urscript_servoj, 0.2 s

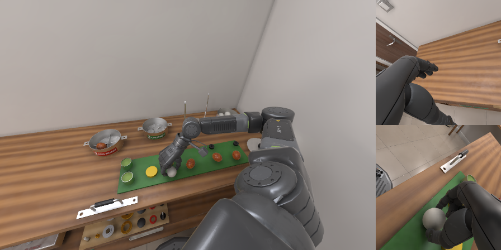R joints 50 79 -62 127 98 -53 -41, 317 -232 34, 0 0 -100, 20 98 0, 23, tips 15 19 124, 15 71 125, 7 44 73, -10 40 64, -21 39 58. L joints 111 46 -53 98 79 -114 45, 454 250 433, 0 0 -100, -100 0 0, 96, tips 15 12 123, 21 -106 124, 4 -106 125, -13 -107 122, -28 -104 102. Torso joints 264. Base. Head -46 38. Camera 84 -63 543, 51 -57 -65, -72 -70 5
servoj([0.8662, 1.3797, -1.0743, 2.2149, 1.7128, -0.9194, -0.7108]) # right
rq_move(194) # right
set_thumb([0.015, 0.019, 0.124]) # right
set_index([0.015, 0.071, 0.125]) # right
set_middle([0.007, 0.044, 0.073]) # right
set_ring([-0.010, 0.040, 0.064]) # right
set_little([-0.021, 0.039, 0.058]) # right
servoj([1.9458, 0.8072, -0.9275, 1.7053, 1.3790, -1.9821, 0.7862]) # left
rq_move(0) # left
set_thumb([0.015, 0.012, 0.123]) # left
set_index([0.021, -0.106, 0.124]) # left
set_middle([0.004, -0.106, 0.125]) # left
set_ring([-0.013, -0.107, 0.122]) # left
set_little([-0.028, -0.104, 0.102]) # left
set_torso([0.264])
set_base([0.000, 0.000, 0.0000])
set_head([-0.8012, 0.6605])

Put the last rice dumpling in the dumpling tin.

servoj([0.8924, 1.3955, -1.0489, 2.2290, 1.7454, -0.9504, -0.6963]) # right
rq_move(235) # right
set_thumb([0.015, 0.026, 0.123]) # right
set_index([0.015, 0.065, 0.124]) # right
set_middle([0.007, 0.044, 0.070]) # right
set_ring([-0.010, 0.040, 0.062]) # right
set_little([-0.021, 0.039, 0.056]) # right
set_base([0.000, 0.000, 0.0002])
set_head([-0.7987, 0.6605])
